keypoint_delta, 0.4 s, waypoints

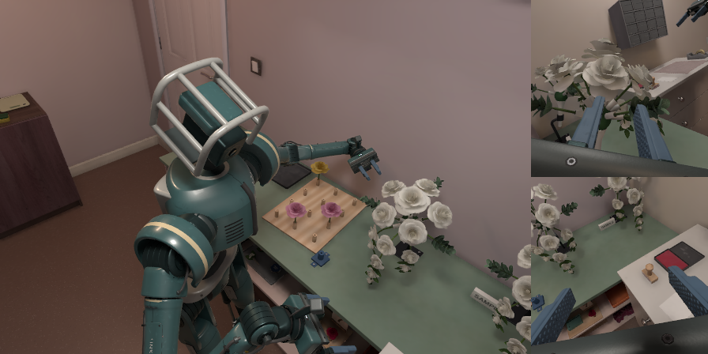R 170 734 418, 81 51 28, 33 0 -94, 110. L 426 811 1071, 16 -4 -99, -85 49 -16, 35. Base. Camera 1147, 1 61 79, 100 -2 0

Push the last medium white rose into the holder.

done
